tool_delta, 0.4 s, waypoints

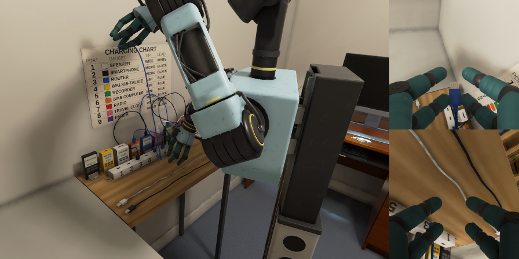R -58 501 809, -40 91 -10, 24 0 -97, 27, tips 19 -22 131, 19 22 131, -19 22 131, -19 -22 131. L -216 66 748, -73 62 -27, -49 -20 85, 17, tips 19 17 131, 19 -16 131, -19 -12 130, -19 16 131. Base. Camera 579, 2 42 91, 100 -5 0

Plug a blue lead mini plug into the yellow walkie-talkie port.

R501500499500500500501i500500500m500501500r500500500 L500499500500500500499t500499500i500499499m501510496r495490496 B500500501
